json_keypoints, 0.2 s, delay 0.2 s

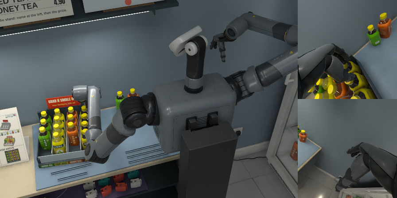R 440 -298 497, 0 0 -100, 100 -1 0, 96, tips 17 -13 122, 29 106 123, 6 107 125, -18 107 121. L 580 367 199, 0 0 -100, -99 13 0, 40, tips 17 -18 123, 26 -75 125, 6 -75 125, -13 -40 67. Camera -858 415 1476, 73 -20 -66, -28 -96 -3
{"right": {"points": [439.2, -298.1, 617.0, 381.7, -298.0, 496.7, 497.7, -298.8, 497.2], "thumb": [16.9, -12.7, 121.9], "index": [29.1, 106.0, 123.5], "middle": [5.6, 107.0, 124.6], "ring": [-18.0, 106.8, 121.1]}, "left": {"points": [580.4, 367.1, 318.7, 550.3, 370.8, 198.8, 610.0, 362.8, 198.7], "thumb": [16.5, -18.1, 123.5], "index": [26.1, -74.7, 124.6], "middle": [5.6, -74.9, 124.8], "ring": [-13.1, -40.2, 66.5]}}

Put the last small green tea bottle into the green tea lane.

{"right": {"points": [440.1, -298.9, 616.8, 382.6, -298.7, 496.6, 498.6, -299.4, 497.0], "thumb": [16.8, -12.7, 121.9]}, "left": {"points": [645.8, 262.4, 305.2, 617.9, 253.0, 185.0, 675.0, 272.6, 185.4], "thumb": [16.7, -17.4, 123.5], "index": [26.3, -74.5, 124.6], "ring": [-13.2, -40.2, 66.2]}}
